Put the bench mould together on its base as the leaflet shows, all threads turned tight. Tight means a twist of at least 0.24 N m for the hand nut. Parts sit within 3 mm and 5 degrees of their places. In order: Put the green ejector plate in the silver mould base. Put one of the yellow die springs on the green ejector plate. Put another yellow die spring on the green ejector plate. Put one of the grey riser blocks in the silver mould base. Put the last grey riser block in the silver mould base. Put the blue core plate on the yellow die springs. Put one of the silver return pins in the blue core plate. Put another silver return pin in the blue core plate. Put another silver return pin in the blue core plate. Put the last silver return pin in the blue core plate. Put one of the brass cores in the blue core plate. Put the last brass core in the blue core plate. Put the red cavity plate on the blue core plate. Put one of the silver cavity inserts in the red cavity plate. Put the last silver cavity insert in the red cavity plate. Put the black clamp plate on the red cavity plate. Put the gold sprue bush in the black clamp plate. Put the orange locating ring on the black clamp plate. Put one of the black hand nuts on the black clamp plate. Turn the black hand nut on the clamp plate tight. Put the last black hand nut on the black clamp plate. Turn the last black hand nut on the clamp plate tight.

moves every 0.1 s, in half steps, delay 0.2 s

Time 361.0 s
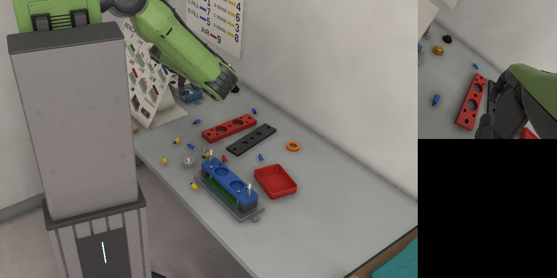C537 R489720616510599490588496548014t518526606i517567607m506543574r490540566e507668550

R522522452474510490500
R530542444470512491500
R532560442471516493500
R527570454476522497500
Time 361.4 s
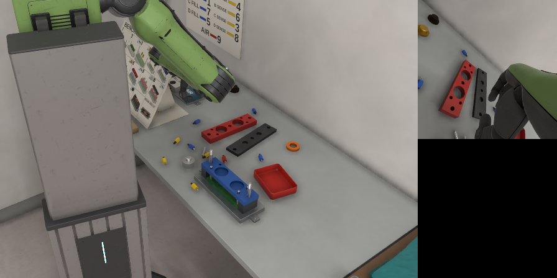C537 R493725606515595473591498541014t518526606i517567607m506543574r490540566e505670548

R520572467481528496500
R513568477484532496500
R509562484486532495500
R507560490486532495500
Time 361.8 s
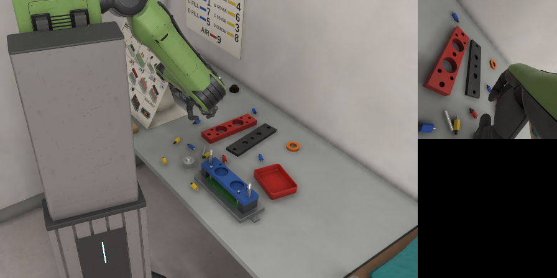C537 R498742597509588454598500519014t518526606i517567607m506543574r490540566e497677548

R507560493488532495500
R504558496490530496500
R504554498490526496500
R501544499493520496500
